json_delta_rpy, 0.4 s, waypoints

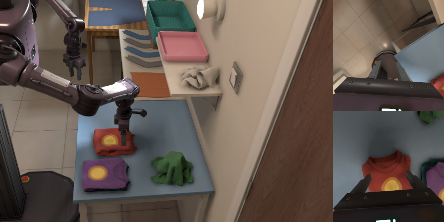R 488 -46 62, 0 1 -100, -8 -100 -1, 101. L 252 329 142, 0 0 -100, 76 -65 0, 41. Base. Camera 410 -1249 1203, 17 76 -63, 99 -14 9

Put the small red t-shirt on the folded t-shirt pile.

{"right": {"position": {"x": -15.1, "y": -11.7, "z": 19.8}, "rotation": {"roll": 1.4, "pitch": 0.7, "yaw": -13.3}, "grip": 0.84}, "left": {"position": {"x": 0.4, "y": 0.2, "z": -0.3}}, "base": {"forward": 0.3, "left": 0.0, "turn_left": 0.0}}
